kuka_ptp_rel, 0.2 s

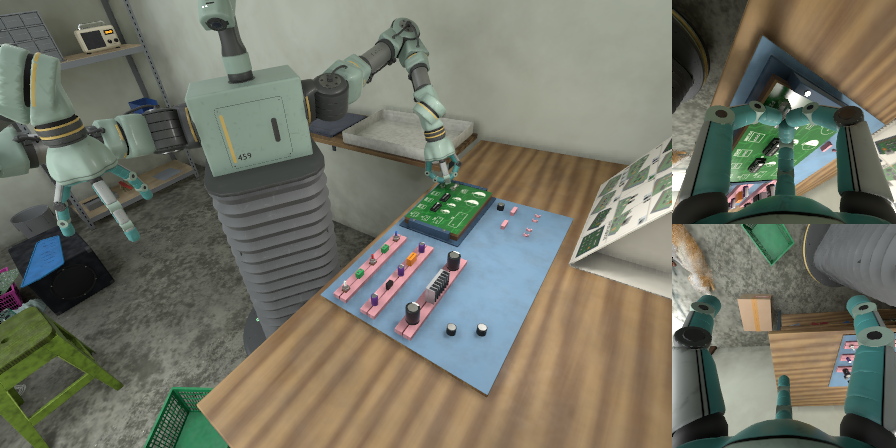R joints 111 58 -75 122 -119 144 103, 354 -281 318, 0 0 -100, 0 100 0, 142, tips 0 -82 147, 71 41 147, -71 41 147. L joints 66 129 -105 139 -139 55 107, 133 541 52, 24 18 -95, -14 98 15, 3, tips 0 11 131, 11 -5 132, -6 0 132. Torso joints 336. Base. Camera 955 -1 624, -79 16 -59, 28 95 -12

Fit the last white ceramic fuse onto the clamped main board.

L: PTP_REL {A1 0.31, A2 -0.34, A3 -0.64, A4 -0.25, A5 -0.54, A6 -0.10, A7 0.33}
L: GRIP(0.0)
